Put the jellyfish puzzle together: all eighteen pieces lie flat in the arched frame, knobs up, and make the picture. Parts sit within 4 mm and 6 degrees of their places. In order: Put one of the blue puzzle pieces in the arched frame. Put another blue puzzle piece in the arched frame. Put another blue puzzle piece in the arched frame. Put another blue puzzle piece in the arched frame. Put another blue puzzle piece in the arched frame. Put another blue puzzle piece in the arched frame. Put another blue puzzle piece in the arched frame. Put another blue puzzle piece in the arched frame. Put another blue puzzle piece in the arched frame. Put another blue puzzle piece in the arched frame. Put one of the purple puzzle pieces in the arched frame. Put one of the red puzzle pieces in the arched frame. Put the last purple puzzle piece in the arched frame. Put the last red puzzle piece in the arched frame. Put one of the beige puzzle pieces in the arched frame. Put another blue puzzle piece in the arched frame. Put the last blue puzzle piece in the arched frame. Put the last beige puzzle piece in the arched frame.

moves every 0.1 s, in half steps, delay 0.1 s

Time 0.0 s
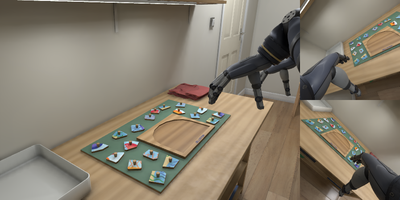C522 R622577461500600500411500546096t515488623i521606624m504606625r487607622l472604602e694568501 L559559388500600500589500454096t515512623i521394624m504394625r487393622l472396602e568537301

hold
B503500504
B510500514
B521501528
R493502501 B531501541
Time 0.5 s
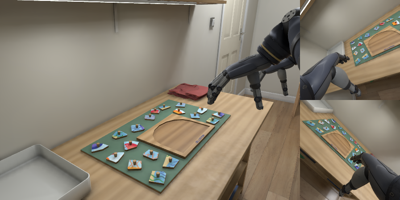C522 R615577460499600500409499542096t515488623i521606624m504606625r487607622l472604602e684568503 L555558385499600500591500458096t515512623i521394624m504394625r487393622l472396602e566537298

L490504497 B539502551
R494502499 B546502560
R498500497 B552503567
B555504572
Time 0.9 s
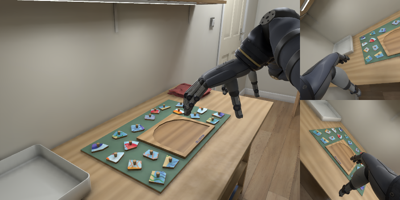C522 R580577453500600500403500525096t515488623i521606624m504606625r487607622l472604602e640568508 L534558368500600500597500475096t515512623i521394624m504394625r487393622l472396602e561537285

B556504574
L498502496 B555504571
B552503568
B547503562
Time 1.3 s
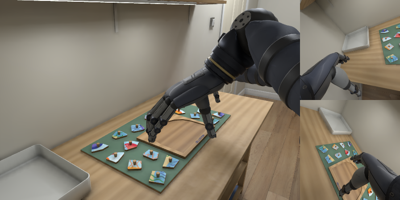C522 R539578435500600500400500503096t515488623i521606624m504606625r487607622l472604602e587568502 L513559342500600500600500497096t515512623i521394624m504394625r487393622l472396602e559537268

B541502553
B533502542
R504498501 B523501530
L504496504 B513501516
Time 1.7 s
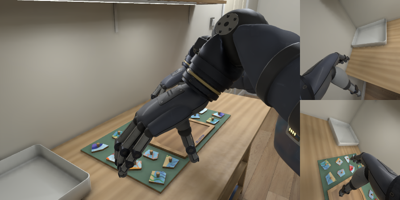C522 R516578420501600500401501490096t515488623i521606624m504606625r487607622l472604602e555568493 L503559325500600500599500510096t515512623i521394624m504394625r487393622l472396602e559537257

R507498505 L505496506
R507498505 L505496506
hold
hold
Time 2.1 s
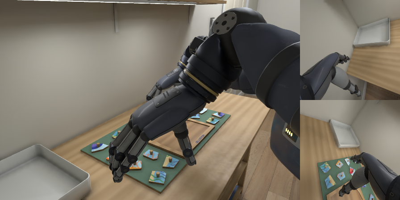C522 R516577420500600500401500489096t515488623i521606624m504606625r487607622l472604602e554568493 L503558325500600500599500511096t515512623i521394624m504394625r487393622l472396602e558537257

hold
hold
hold
hold
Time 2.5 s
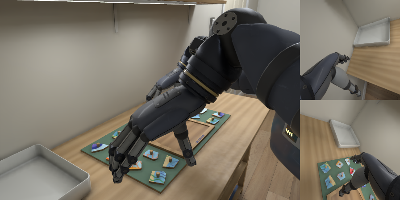C522 R516577420500600500401500489096t515488623i521606624m504606625r487607622l472604602e553568493 L503558324500600500599500511096t515512623i521394624m504394625r487393622l472396602e559537257

R500494500 L500494500
R500484500e500484500 L500484500e500484500
R500472500e502470500 L500472500e500470500
R502460500e500460500 L502460500e500460500
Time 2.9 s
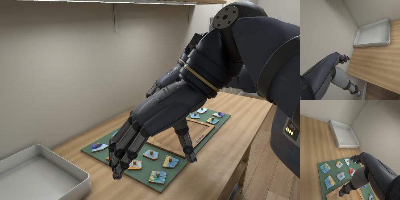C522 R516574420500600500401500489096t515488623i521606624m504606625r487607622l472604602e553564493 L503555324500600500599500511096t515512623i521394624m504394625r487393622l472396602e559533257

R502452500e496456498 L502452500e500458500
R500452500e496458496 L500452500e500458502
R500458498e498462498 L500458500e500460502
R500460500e498462498 L500462500e500462500
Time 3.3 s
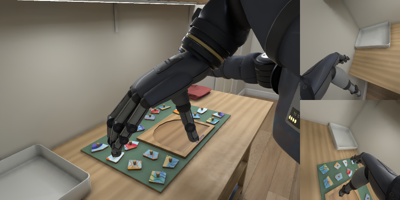C522 R516564420500600500401500489096t515488623i521606624m504606625r487607622l472604602e553555492 L503545324500600500599500511096t515512623i521394624m504394625r487393622l472396602e559524257

R500462500e500464500 L500464500e500464500
R500464500e502464500 L500466500e500464500
R500464500e502462500 L500462500e500462500
R500460500e500460500 L500460500e500460500
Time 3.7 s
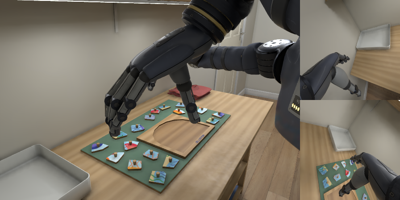C522 R516556420500600500401500489096t515488623i521606624m504606625r487607622l472604602e553547492 L503537324500600500599500511096t515512623i521394624m504394625r487393622l472396602e559516257

R500462500e500460500 L500462500e500460500
R500462500e500460500 L502462500e500462500
R500462500e500462500 L502462500e500464500
R500462500e500464500 L500462500e500462500
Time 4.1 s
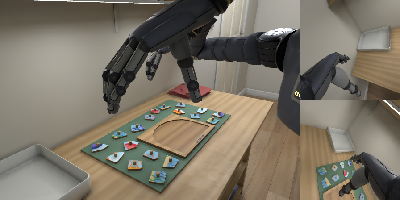C522 R516547420500600500401500489096t515488623i521606624m504606625r487607622l472604602e553538492 L503528324500600500599500511096t515512623i521394624m504394625r487393622l472396602e559507257

R500462500e500462500 L500462500e500462500
R500464500e500462500 L500464500e500464500
R500466500e500466500 L500466500e500466500
R500468500e500466500 L500466500e500466500
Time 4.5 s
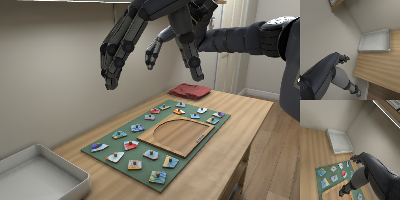C522 R516539420500600500401500489096t515488623i521606624m504606625r487607622l472604602e553530492 L503520324500600500599500511096t515512623i521394624m504394625r487393622l472396602e559499257

R500472500e504470502 L500472500e500470498
R502482500e506476503 L500484500e500476496
hold
hold
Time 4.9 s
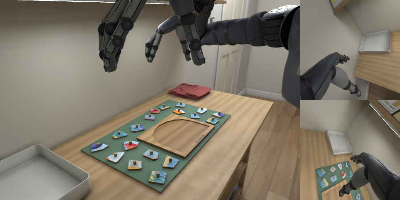C522 R516535420500600500401500489096t515488623i521606624m504606625r487607622l472604602e554525493 L503516324500600500599500511096t515512623i521394624m504394625r487393622l472396602e559494257

R498500500
hold
hold
E493505
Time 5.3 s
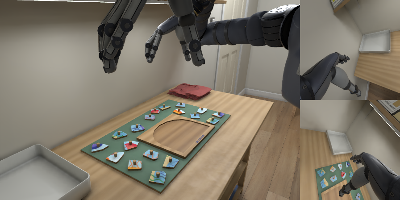C522 R516535420500600500401500489096t515488623i521606624m504606625r487607622l472604602e553526493 L503516324500600500599500511096t515512623i521394624m504394625r487393622l472396602e559494257

E471521
E438545
E406569
E385584
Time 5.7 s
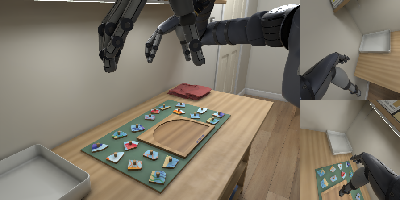C522 R516535420500600500401500489096t515488623i521606624m504606625r487607622l472604602e553526493 L503516324500600500599500511096t515512623i521394624m504394625r487393622l472396602e559494257

E381588
E395577
E425555
hold
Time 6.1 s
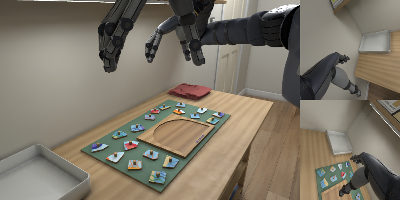C522 R516535420500600500401500489096t515488623i521606624m504606625r487607622l472604602e553526493 L503516324500600500599500511096t515512623i521394624m504394625r487393622l472396602e559494257

hold
hold
hold
hold
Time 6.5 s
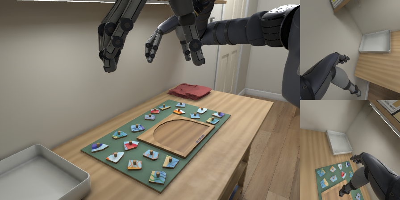C522 R516535420500600500401500489096t515488623i521606624m504606625r487607622l472604602e553525493 L503516324500600500599500511096t515512623i521394624m504394625r487393622l472396602e559494257

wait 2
Rm500499500
Ri498500500m500485500r500492501l500499501
Ri496500500m500453485r500462496l502480507
Ri495500500m501445465r502437471l505448498
Rm502457453r502446450l507437471
Ri498500500m502482464r502473451l505458452
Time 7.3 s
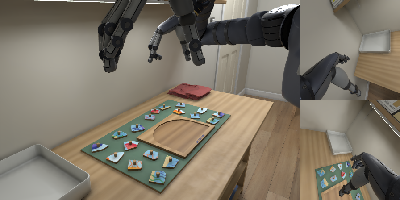C522 R516535420500600500401500489077t515488623i517605624m505554602r488554607l475566607e553525493 L503516324500600500599500511096t515512623i521394624m504394625r487393622l472396602e559494257

Rr501495472
Rm501499494l501500484
Rl501500498
R501504499500498500500t500508501i500492501r500500499l500500497
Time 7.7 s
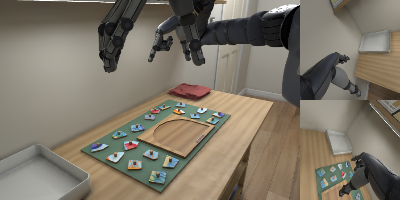C522 R516535420500600500401500489072t515488623i516605624m506544575r490540567l479539562e553525493 L503516324500600500599500511096t515512623i521394624m504394625r487393622l472396602e559494257

R500512497500492500500t500512501i500489501
R498526496500486500500t500512501i500488501
R497540492500476500500t500513500i500487500
R495556487500468500500t500513500i500486500
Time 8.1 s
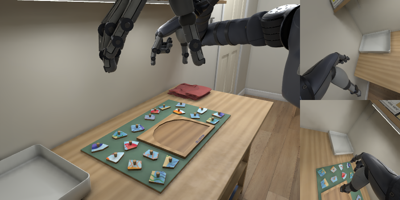C522 R516539419500600500402500481054t515500624i516593625m507544574r490540567l478539560e557528495 L503516324500600500599500511096t515512623i521394624m504394625r487393622l472396602e559494257

R494568486500462500500t500513500i500487500
R492574485499456501500t500512500i500487500
R492576485499454501500t500511500i500488500
R492576485499456501500t500509500i500488500
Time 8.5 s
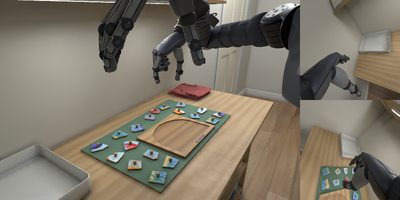C522 R514554416500600500412500452030t515515624i516576625m507544574r490540567l478539559e566532499 L503516324500600500599500511096t515512623i521394624m504394625r487393622l472396602e559494257

R491578483500456500500t500509500i500496500
R491578483500456500500t500507500i499496500
R494576483499456501500t500502499i500496499m500500499r500500499
R494576483497456500500t500501500i500498500m499500500
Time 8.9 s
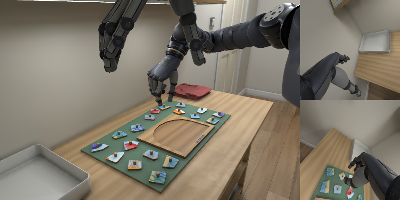C522 R512571412500600501433501426016t515525624i515568625m507544574r490540567l478539559e568537498 L503516324500600500599500511096t515512623i521394624m504394625r487393622l472396602e559494257

R492576485500456500500t500502500i500498500
R492576485500456500500t500506499i500496499m500500498r500501498l501501498
R492576485499456501500t500501500i500499500m500500501r500501500l501500500
R491574483499456501500i500501500m500500501r500500501
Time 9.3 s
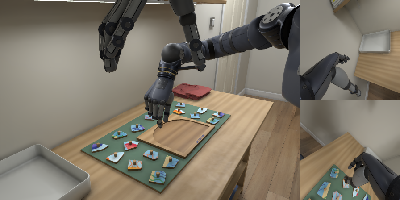C522 R511588409501600500461500408010t515529624i516564625m506544573r490540565l479539558e565545494 L503516324500600500599500511096t515512623i521394624m504394625r487393622l472396602e559494257

R494576483500456500500t500498501
R494576483500456500500
R492576485501456501500
R492570485500458503500
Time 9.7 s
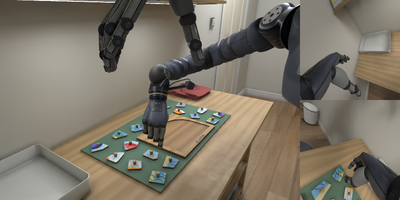C522 R509605405501600500494500400013t515527625i516566625m506544574r490540566l479539559e560553486 L503516324500600500599500511096t515512623i521394624m504394625r487393622l472396602e559494257

R494562486499462501500
R495552490500470500500
R497538492501478501500e479512475
R497528494501486501500
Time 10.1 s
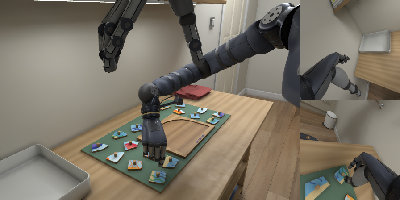C522 R508618402500600500520500402013t515527625i516566625m506544574r490540566l479539559e556559478 L503516324500600500599500511096t515512623i521394624m504394625r487393622l472396602e559495257

R497522497500492500500
R500516500500496500500
R501510499
R500504500
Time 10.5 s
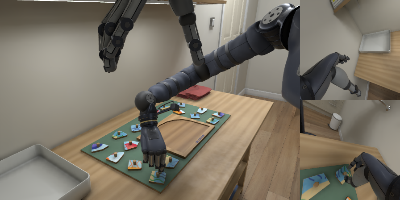C522 R507623402500600500525500403013t515527625i516566625m506544574r490540566l479539559e555560477 L503516324500600500599500511096t515512623i521394624m504394625r487393622l472396602e559495257

R500502500
hold
hold
hold
Re511516494
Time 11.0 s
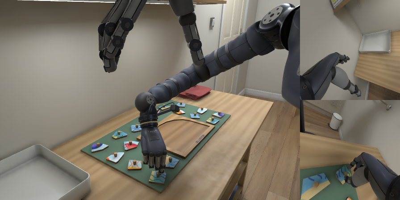C522 R507623402500600500525500403013t515527625i516566625m506544574r490540566l479539559e555560476 L503516324500600500599500511096t515512623i521394624m504394625r487393622l472396602e559495257

Re521534484
Re525540479
Re524542476
Re523542472
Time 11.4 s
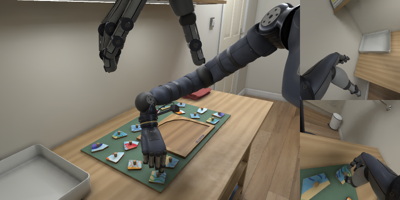C522 R507623402500600500525500403013t515527625i516566625m506544574r490540566l479539559e559568472 L503516324500600500599500511096t515512623i521394624m504394625r487393622l472396602e559495257

Re523540469
Re523538466
Re517530472
hold
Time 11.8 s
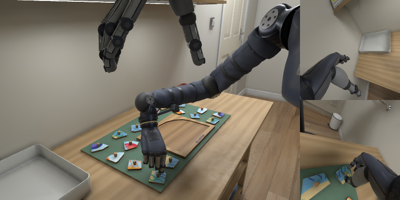C522 R507623402500600500525500403013t515527625i516566625m506544574r490540566l479539559e564576466 L503516324500600500599500511096t515512623i521394624m504394625r487393622l472396602e559495257

hold
R500502500t500501500i499501500
R501514501i499500500
R500524503t500502500i500499500
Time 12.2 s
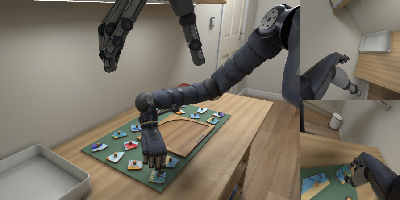C522 R507624402500600500525500403013t515528625i515566625m506544575r490540566l479539559e564577465 L503516324500600500599500511096t515512623i521394624m504394625r487393622l472396602e559495257

R501524501t500505499i500497500m500500499r500500499
R500516500t500504500i500498500m501500500r500501500
R500510500t500505500i500496500m501500500r500501500
Ri500496500m500500501r500500501
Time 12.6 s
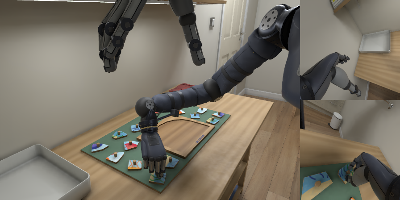C522 R507628402500600500525500403007t515532624i515564625m507543574r490541566l479539559e565577465 L503516324500600500599500511096t515512623i521394624m504394625r487393622l472396602e559495257

Rt499504500i500496500m499500500
Rt500505500i501496500
Rt500505500i501496500
Rt500501500i500499500r500500499
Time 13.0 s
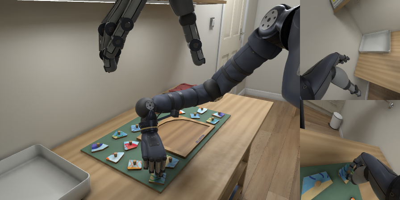C522 R507628402500600500525500403001t515536625i516560626m506543574r490540567l479539559e565578465 L503516324500600500599500511096t515512623i521394624m504394625r487393622l472396602e559495257

R500498500t500505498i500495498m500500498r500500498l500501499
R500488500m500500497r500500497l500500498
R501476501500502500500t501507498i501493498m500500497r500500497l500500497
R505466507500508500500t501507498m500500497r500500497l501500497
R512464516500518500500m500500497r500500497
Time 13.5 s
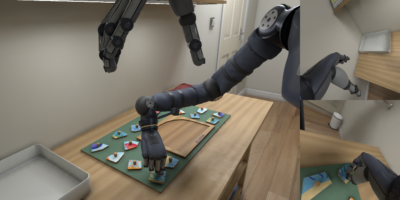C522 R508625402500600500524500403001t515536624i516559625m506544571r490540564l479539557e565577466 L503516324500600500599500511096t515512623i521394624m504394625r487393622l472396602e559495257

R520466532500536500500m500500497r500500497l500501498
R530472544500554500500m500500497
R539478558500568500500e599490561
R545484566500578500500m500500498r500501499l500501499e617486559
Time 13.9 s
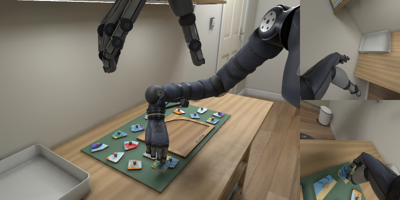C522 R513618410500600500492500400001t515536624i516559625m506544568r490540560l479540554e581575478 L503516324500600500599500511096t515512623i521394624m504394625r487393622l472396602e559494257

R547492567500582500500e623482550
R547496567500584500500e624484530
R544500567500584500500e628494506
R544502567500582500500e626506478
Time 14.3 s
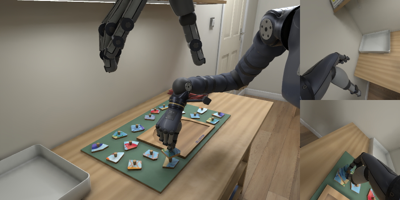C522 R523616425500600500435500424001t515536624i516559625m506544567r490541560l478541554e608572485 L503516324500600500599500511096t515512623i521394624m504394625r487393622l472396602e559494257

R547502567500582500500e625518449
R547502570501584499500e618524424
R547502570501586499500
R545502569501584499500
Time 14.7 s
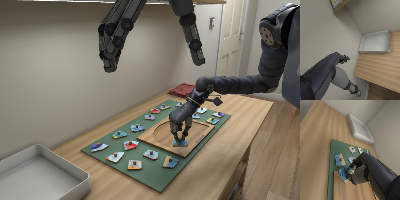C522 R533616440499600499403499477001t515536624i516559625m506544567r490541560l478541554e634576471 L503516324500600500599500511096t515512623i521394624m504394625r487393622l472396602e559494257

R547504567501584499500
R547504567501584499500e548520403
R547504567501584496500e529506448
R545504569500584497500e516500474
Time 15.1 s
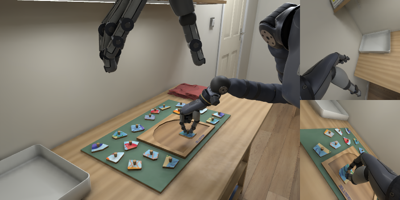C522 R543616456499600500408499539001t515536624i516559625m506544567r490541560l478541554e646579453 L503516324500600500599500511096t515512623i521394624m504394625r487393622l472396602e559495257

R545506569500584497500e507498490
R547504567500584497500e496504499
R545504566501584499500e485510502
R544506565501584499500e476518500
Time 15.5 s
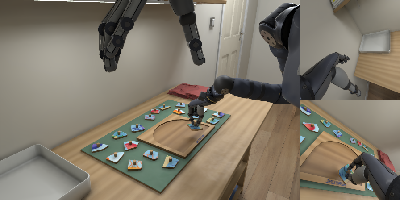C522 R553616471499600500449500586001t515536624i516559625m506544567r490541560l478541554e646578452 L503516324500600500599500511096t515512623i521394624m504394625r487393622l472396602e559495257

R541512559500576497500e471522490
R535518551499566499500e473518500
R527524538499552499500e476514502
R520526526498536496500
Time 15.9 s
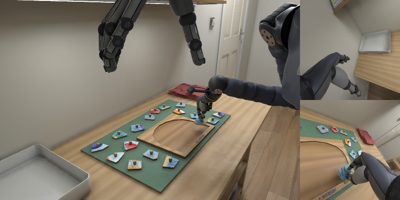C522 R561618484499600500500500600001t515536624i516559625m506544567r490541560l478541554e642582452 L503516324500600500599500511096t515512623i521394624m504394625r487393622l472396602e559495257

R511524515500522497500
R505520507500510500500
R503512503500504500500
R503506500
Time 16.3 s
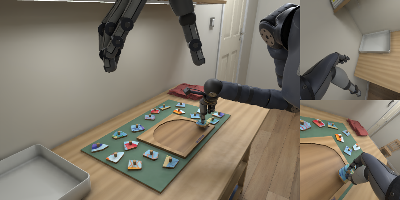C522 R563623487499600500514500599001t515536624i516559625m506544567r490541560l478541554e640583449 L503516324500600500599500511096t515512623i521394624m504394625r487393622l472396602e559495257

hold
R499502499
hold
hold
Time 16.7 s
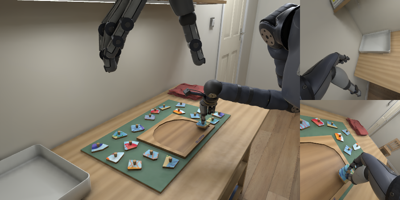C522 R563623487500600500514500599001t515536624i516559625m506544567r490541560l478541554e640583449 L503516324500600500599500511096t515512623i521394624m504394625r487393622l472396602e559495257

R499500499500496500500
R497502497500494500500
R500504497
R500506500
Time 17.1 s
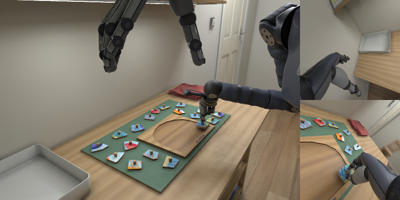C522 R563624486500600500512500599001t515536624i516559625m506544567r490541560l478541554e640583449 L503516324500600500599500511096t515512623i521394624m504394625r487393622l472396602e559495257

R500510500e502496510
R500510500e502492515
R504510501e505492510
R506508500t501505499i501495499r500501499
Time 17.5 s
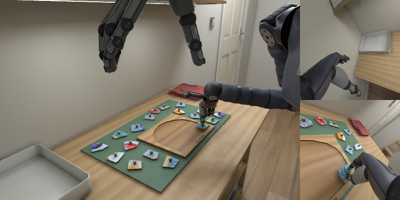C522 R563626487500600500512500599001t515536624i516559625m506544567r490541560l478541554e641582451 L503516324500600500599500511096t515512623i521394624m504394625r487393622l472396602e559494257

R503506500t500502500i500498500r500500499
Rt500499500i500501500r500499500
Rt500498500i500502500r500499501
R500500500t500497499i500503499
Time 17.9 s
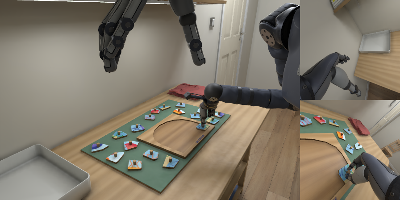C522 R564627487500600500512500599003t515535625i516560626m506544567r490541559l478541554e641582451 L503516324500600500599500511096t515512623i521394624m504394625r487393622l472396602e559495257

Rt500497500i499503500
Rt500496500m500500501r500500501l500500501
R500498500t500495500i499503500m500500502r500500502
R500488500i500503500m500501504r500500504l500500502
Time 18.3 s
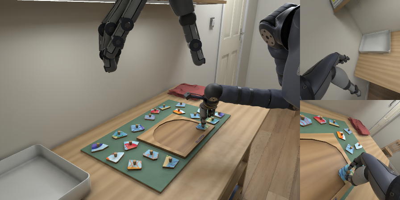C522 R564627487500600500512500599008t515531625i515563626m506544567r490540560l478541554e641582451 L503516324500600500599500511096t515512623i521394624m504394625r487393622l472396602e559495257

R501476501t500497500m500501504r500500504
R510466509500504500500m500500502l500500502
R522464523499508499500m500500502r500500502
R539476544499514499500m500500502l500500502
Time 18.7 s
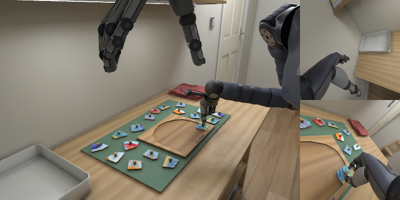C522 R565621488500600500514500599013t515528624i515566626m506544571r490540565l478541556e642581452 L503516324500600500599500511096t515512623i521394624m504394625r487393622l472396602e559495257

R554490560500518500500e526482505
R558506564500520500500m500500502l501498503e528482502
R553518557501518499500e521486498
R537520539501514499500m500499501r500500501
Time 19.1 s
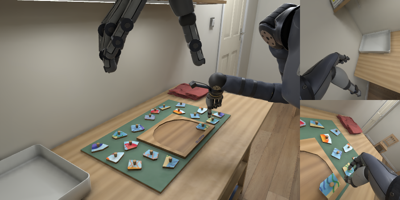C522 R576620501500600499527501596013t515527625i515566626m506544573r490540565l479540559e647578452 L503516324500600500599500511096t515512623i521394624m504394625r487393622l472396602e559495257

R519516520m500499501
R506512508
hold
R500502500
